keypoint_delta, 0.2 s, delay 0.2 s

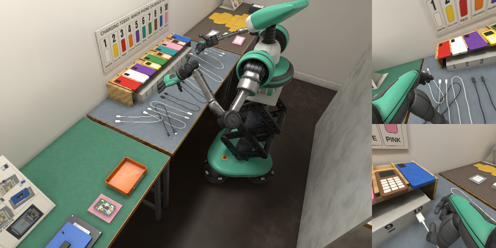R 140 959 1748, -48 87 -3, -12 -3 99, 12, tips 17 28 106, 17 66 108, 6 44 74, -10 40 66, -22 39 59. L -35 811 1055, 1 98 18, 100 0 -5, 96, tips 15 12 123, 21 -106 124, 4 -106 125, -13 -107 122, -28 -104 102. Base. Camera 1014, 5 72 70, 100 -6 0

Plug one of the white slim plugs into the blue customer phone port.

R515499533532501455508501437t500500499i500500500m500499499r500501501l500500500 L500500500 B500500500
